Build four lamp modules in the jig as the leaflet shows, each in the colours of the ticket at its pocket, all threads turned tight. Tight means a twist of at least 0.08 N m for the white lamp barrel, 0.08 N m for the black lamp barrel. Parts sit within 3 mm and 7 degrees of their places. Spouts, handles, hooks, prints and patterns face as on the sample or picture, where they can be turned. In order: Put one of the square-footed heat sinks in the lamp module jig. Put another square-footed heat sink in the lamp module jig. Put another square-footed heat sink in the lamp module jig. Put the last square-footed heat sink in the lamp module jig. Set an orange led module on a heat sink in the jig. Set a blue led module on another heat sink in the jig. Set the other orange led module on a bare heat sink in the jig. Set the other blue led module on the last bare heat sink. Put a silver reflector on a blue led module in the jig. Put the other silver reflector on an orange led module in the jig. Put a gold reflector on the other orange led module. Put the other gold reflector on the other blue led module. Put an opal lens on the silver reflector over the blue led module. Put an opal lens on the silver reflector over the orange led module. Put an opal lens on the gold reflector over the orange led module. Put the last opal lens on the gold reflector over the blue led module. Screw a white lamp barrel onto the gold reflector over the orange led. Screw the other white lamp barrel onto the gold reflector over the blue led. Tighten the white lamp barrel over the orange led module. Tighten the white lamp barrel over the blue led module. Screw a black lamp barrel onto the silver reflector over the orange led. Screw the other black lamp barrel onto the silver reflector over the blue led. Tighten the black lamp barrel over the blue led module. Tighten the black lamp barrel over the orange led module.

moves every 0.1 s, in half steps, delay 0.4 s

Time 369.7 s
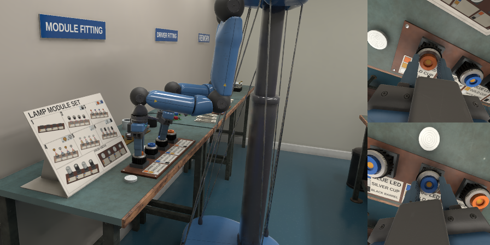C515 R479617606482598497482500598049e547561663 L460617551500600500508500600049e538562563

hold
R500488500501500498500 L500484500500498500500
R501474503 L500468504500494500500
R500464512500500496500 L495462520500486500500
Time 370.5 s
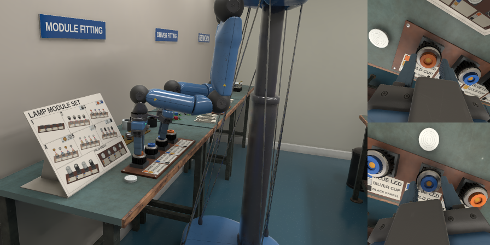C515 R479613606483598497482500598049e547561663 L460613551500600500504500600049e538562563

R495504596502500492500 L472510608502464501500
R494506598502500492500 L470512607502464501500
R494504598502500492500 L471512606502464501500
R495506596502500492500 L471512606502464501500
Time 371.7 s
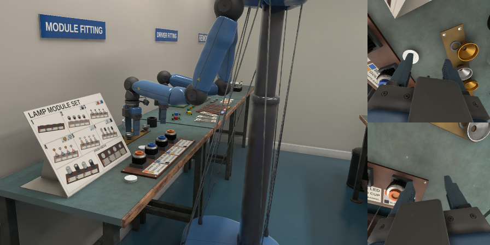C515 R476610658499600499482501598062e555562671 L442615615501600499433501575062e511555580

L493502533502490501500
L496502514
hold
hold
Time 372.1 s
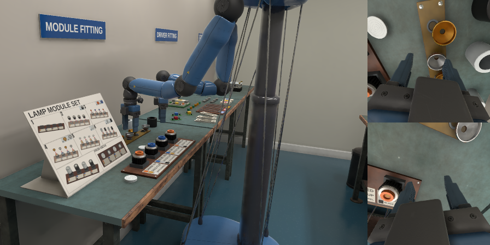C515 R476610660500600499482501598062e555562671 L437617635500600499419501559062e502548591

hold
L498514499
L497528501
L497534501
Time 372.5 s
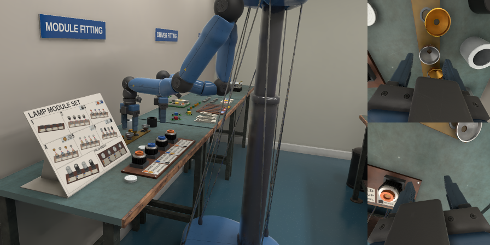C515 R476610660500600499482501598062e555562671 L436617638500600500418500557062e501547592

L498530499
L498520499
L500512500
hold
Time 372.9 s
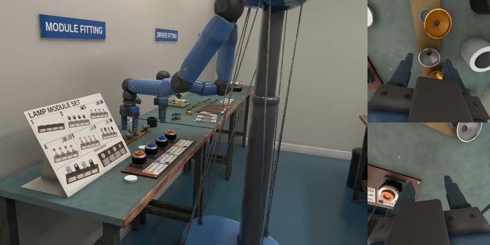C515 R476610660500600499482501598062e555562671 L436621638500600500418500557062e500546593

hold
L500500500500500500476
hold
L500502500
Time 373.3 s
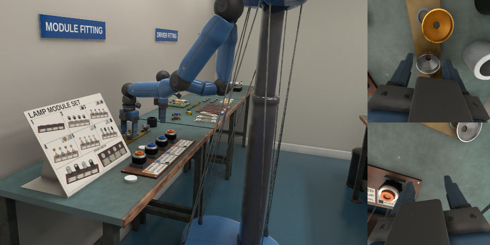C515 R476610660500600499482501598062e555562671 L436625637500600500418500557062e499546593

hold
hold
hold
hold
hold
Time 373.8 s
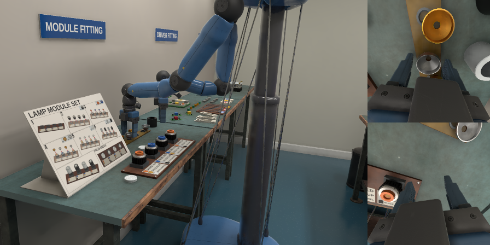C515 R476610660500600499482501598062e555562671 L436626638500600500418500557057e499546594

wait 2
R492502507 L500484500500502500500
R481506517 L501468498500504500500
R463510532 L503452495500506500500
R444514544 L508442486500510500500
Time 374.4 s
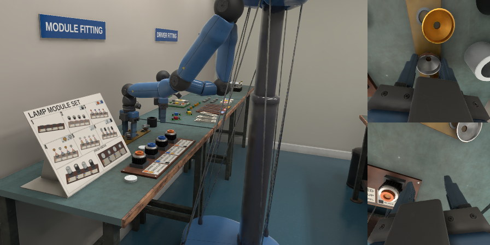C515 R476610660500600499482501598062e555562671 L436626638500600500418500557046e499546594

R435518552502500501500 L523448460500514500500
R434518554 L538464434498516499500
R440516548 L548478417498516499500
R452512539 L552486410498516499500
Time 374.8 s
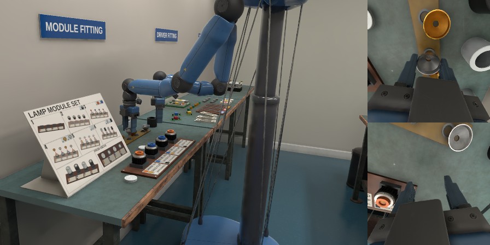C515 R468612667500600499482501598062e548562671 L436616636499600500421499561046e502548591

R468506528 L554490407498518499500
R481504517 L555490405498518499500
R492502507 L555490405498516499500
L554492407500516500500
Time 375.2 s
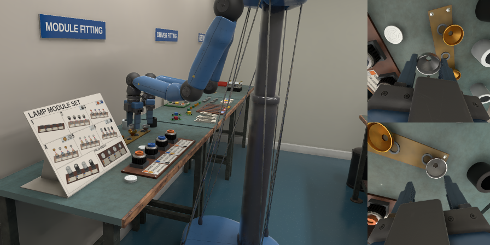C515 R455616677500600500482500598062e535560672 L446610620499600500429499570046e515557579

L554492407500518500500
L552492410498518499500
L547492419498514499500
L539494433498512499500
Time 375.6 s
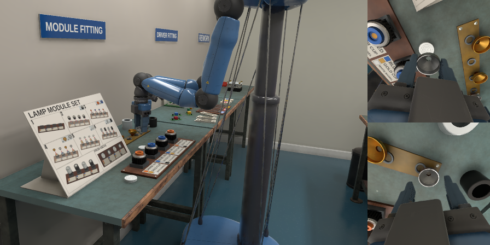C515 R453617680500600500482500598062e533559673 L457608599499600501438499579046e531561569

L527498453498508499500
L516498472498504499500
L507498488
hold
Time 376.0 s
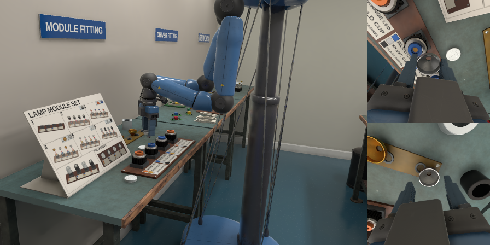C515 R453617679499600500482500598062e533559673 L468606582499600501448499585046e544562563

hold
R497514501 L501512498
R497528501 L501524498
R497532501 L501528498
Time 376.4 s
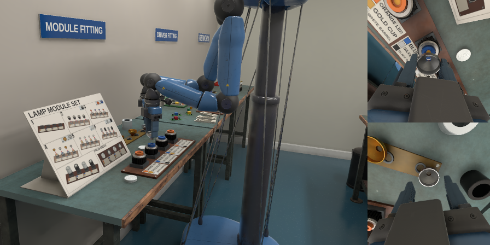C515 R453617679499600500482500598062e533559673 L470605578500600500449500586046e547562563

R498530499 L498524499
R500522500 L500516500
R500512500 L500510500
R500506500
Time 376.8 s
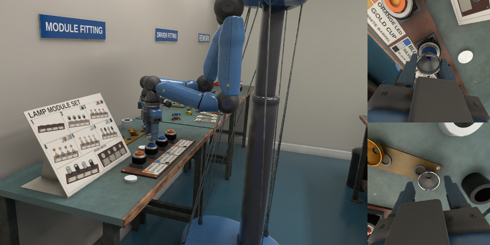C515 R452622680500600500482500598062e532559673 L470610578500600500449500586046e548562563

hold
hold
R500498500500500500476 L500502500500502500516
R500500500
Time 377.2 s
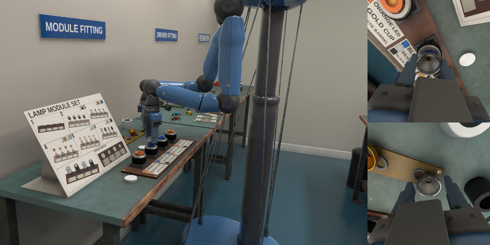C515 R452625680500600500482500598062e532559673 L470612578500600500449500586046e548562563

L500502500500500500500
hold
hold
hold
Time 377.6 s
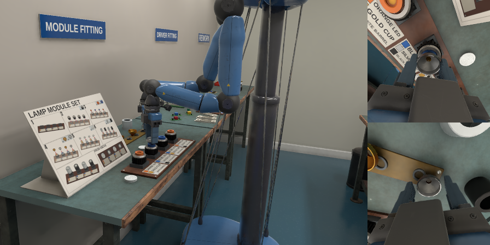C515 R452625680500600500482500598052e532559673 L470612578500600500450500587046e548562563

hold
hold
hold
hold
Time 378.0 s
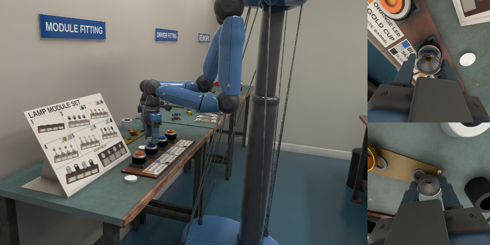C515 R452626679500600500482500598046e532559673 L470612578500600500450500586062e548562563

R500486500 L500486500
R501468498 L499472502500502500500
R506450494 L494460506500506500500
R514442485 L487456514500510500500
R532450461 L470470531500512500500
R552462435 L451490552500512500500
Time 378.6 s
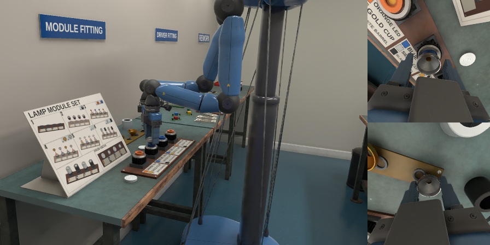C515 R452623679499600500482500598045e532559673 L470610578500600500450500586062e547562563

R564476422 L439508564500512500500
R567484416 L435518568500514500500
R568488415 L434522570500514500500
R568488415 L433524572502514501500
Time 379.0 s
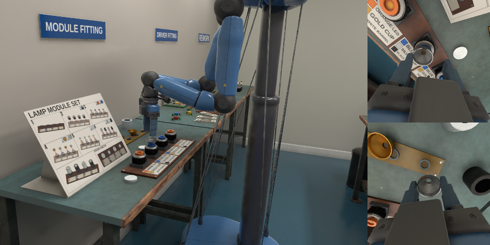C515 R457612673499600500482500598045e539560671 L465603583500600500456500590062e539562565

R568488415 L433526572502514501500
R567488416 L433526572502512501500
R560492424 L432526569502512501500
R551494437 L436524567500514500500
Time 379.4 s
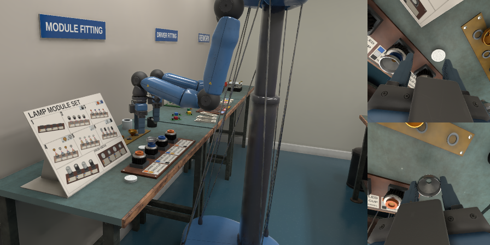C515 R472608655499600501482499598045e551562670 L450607598500600499466501594062e522560571

R535496456 L443522559500512500500
R522498471 L453518549502510501500
R511500485 L469512533
L482506519501504503500
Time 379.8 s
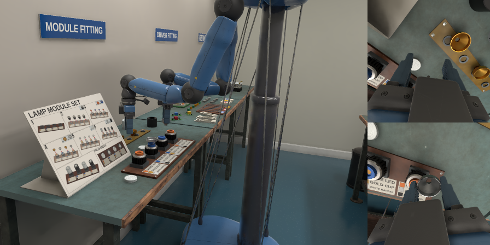C515 R485606638499600501482499598045e557562672 L436613614500600500475500597062e506553581

L491502508
hold
hold
hold
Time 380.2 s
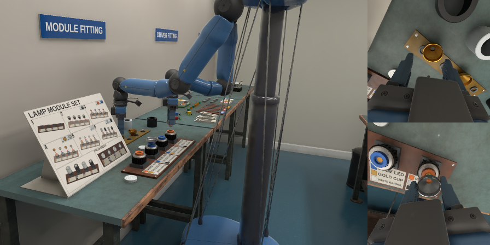C515 R489605633500600500482500598045e557562672 L427617623500600500481500598062e497547587

R499510502 L498516499
R497522501 L496530500
R499528502 L497534501
R500524500 L500530500
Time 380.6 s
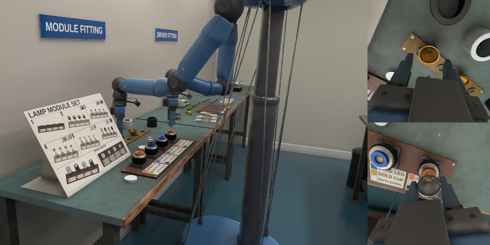C515 R489605633500600500482500598045e557562672 L426617624500600500482500598062e497546587

R500516500 L501522498
R500510500 L500512500
hold
L500500500
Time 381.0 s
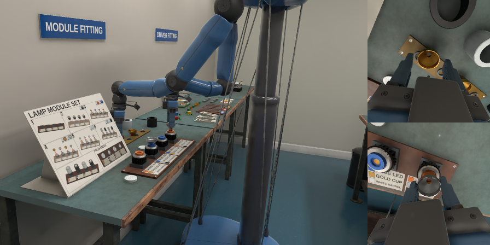C515 R489610633500600500482500598045e558562672 L426623624500600500482500598062e495545588

R500502500500500500516 L500500500500500500476
hold
L500502500
hold
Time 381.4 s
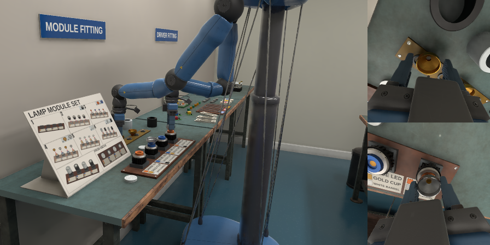C515 R489612633499600500482500598046e558562672 L426625624499600500482500598062e494544589

hold
hold
hold
hold
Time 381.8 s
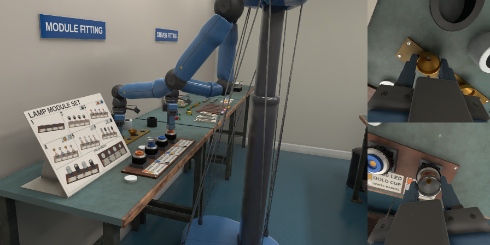C515 R489612633499600500482500598045e558562672 L426626624499600500482500598046e494544589

hold
hold
hold
hold
R500486500 L501486498
